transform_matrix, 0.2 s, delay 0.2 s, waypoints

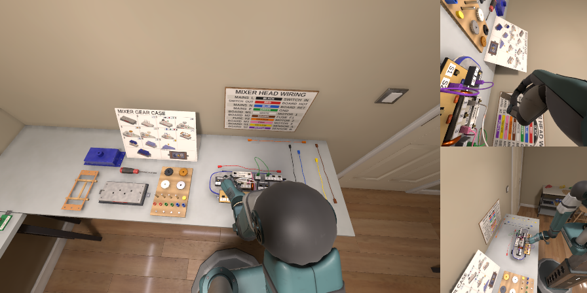R 53 507 210, 45 62 -65, -67 71 21, 0, tips 18 44 106, 19 55 107, 6 45 63. Base. Head 82 58. Camera -51 241 931, 7 52 -85, 99 -14 0
matrix: -0.590 -0.671 0.449 0.053 -0.340 0.711 0.615 0.507 -0.733 0.210 -0.648 0.210; gripper: 0.000; thumb: 0.018 0.044 0.106; index: 0.019 0.055 0.107; middle: 0.006 0.045 0.063
base: 0.000 0.000 0.000
head: 1.432 1.014

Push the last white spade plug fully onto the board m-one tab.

matrix: -0.400 -0.741 0.539 0.078 -0.302 0.662 0.686 0.469 -0.865 0.112 -0.489 0.182; thumb: 0.023 0.069 0.084; index: 0.025 0.031 0.088
base: 0.001 0.000 -0.001
head: 1.422 1.013
